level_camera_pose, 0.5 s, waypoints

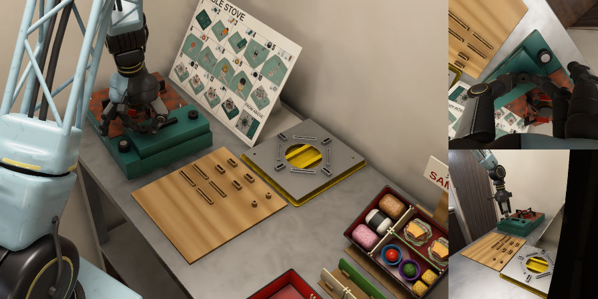R -198 847 1004, 5 100 6, -97 4 22, 21, tips 0 -23 175, 30 94 176, 0 21 177, -30 95 176. Camera 969, 0 68 74, 100 -1 0
R451712501505600506403504522021t500500500i500500500m500500500r500500500

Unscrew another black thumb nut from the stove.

R451714501505600506402503522006t500508498m500489496
